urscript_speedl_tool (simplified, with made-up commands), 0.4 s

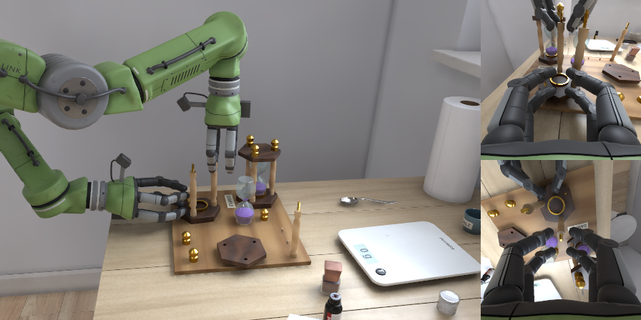R -24 380 831, 0 100 0, 6 0 100, 22, tips 18 -18 146, 18 20 146, -18 17 146, -18 -17 146. L -109 457 811, 95 17 26, 27 -1 -96, 13, tips 18 15 146, 18 -15 146, -18 -15 147, -18 15 147. Base. Camera 506, 1 41 91, 100 -4 0

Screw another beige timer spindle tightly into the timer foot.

right: speedl(in_tool([0.013, 0.030, 0.000, -0.01, -0.01, -1.99]), a=5)
right: rq_move(213)
right: set_thumb([0.000, 0.000, 0.000])
right: set_index([0.000, -0.004, 0.000])
right: set_middle([0.000, 0.003, 0.001])
right: set_ring([0.000, 0.000, 0.000])
left: speedl(in_tool([0.000, 0.000, 0.000, 0.00, 0.00, 0.00]), a=5)
left: rq_move(227)
left: set_thumb([0.000, 0.000, 0.000])
left: set_index([0.000, 0.000, 0.000])
left: set_middle([0.000, 0.000, 0.000])
left: set_ring([0.000, 0.000, 0.000])
set_base([0.000, 0.000, 0.000])
